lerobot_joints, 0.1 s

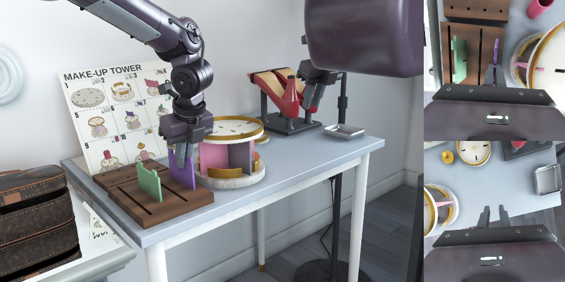R joints 105 43 -119 134 -70 -25 3, 387 -157 151, 35 -3 -94, -8 -100 0, 21. L joints 95 60 -124 127 -55 -33 -26, 394 231 79, 31 3 -95, 9 -100 0, 4. Torso joints 735. Base. Camera -330 567 389, 82 -47 -32, -51 -86 -6
{"right_j1.pos": 105.3, "right_j2.pos": 42.8, "right_j3.pos": -119.4, "right_j4.pos": 134.5, "right_j5.pos": -69.6, "right_j6.pos": -25.3, "right_j7.pos": 3.0, "right_grip.pos": 19, "left_j1.pos": 94.5, "left_j2.pos": 60.2, "left_j3.pos": -124.4, "left_j4.pos": 127.1, "left_j5.pos": -55.3, "left_j6.pos": -33.0, "left_j7.pos": -25.9, "left_grip.pos": 3, "t1.pos": 735.3, "forward.pos": 0.0, "left.pos": 0.0, "turn_left.pos": 0.0}

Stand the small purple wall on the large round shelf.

{"right_j1.pos": 105.3, "right_j2.pos": 42.8, "right_j3.pos": -119.4, "right_j4.pos": 134.5, "right_j5.pos": -69.6, "right_j6.pos": -25.3, "right_j7.pos": 3.0, "right_grip.pos": 19, "left_j1.pos": 99.0, "left_j2.pos": 61.9, "left_j3.pos": -121.3, "left_j4.pos": 130.9, "left_j5.pos": -62.4, "left_j6.pos": -29.2, "left_j7.pos": -21.6, "left_grip.pos": 0, "t1.pos": 735.4, "forward.pos": 0.0, "left.pos": 0.0, "turn_left.pos": 0.0}
